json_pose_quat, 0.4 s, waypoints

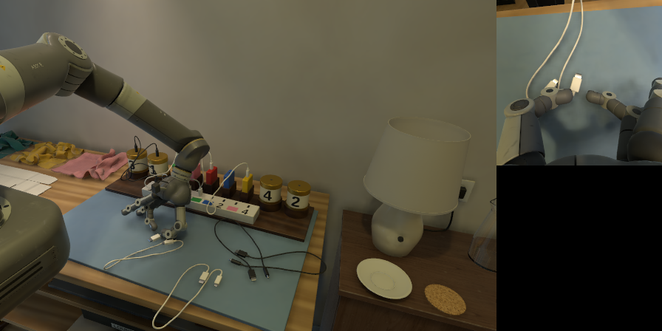R 526 72 24, -50 18 -85, 22 97 7, 21, tips 0 -23 159, 30 124 157, 0 22 160, -30 124 158. Base. Camera -74 -423 627, 84 30 -45, 35 -93 4
{"arm": {"position": [0.526, 0.072, 0.024], "rotation": [0.270, -0.095, -0.956, -0.065], "gripper": 0.021, "thumb": [0.000, -0.023, 0.159], "index": [0.030, 0.124, 0.157], "middle": [0.000, 0.022, 0.160], "ring": [-0.030, 0.124, 0.158]}, "base": [0.000, 0.000, 0.000]}

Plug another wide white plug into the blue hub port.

{"arm": {"position": [0.529, 0.083, 0.022], "rotation": [0.270, -0.096, -0.956, -0.066], "gripper": 0.022, "thumb": [0.000, -0.024, 0.159], "ring": [-0.030, 0.125, 0.156]}}
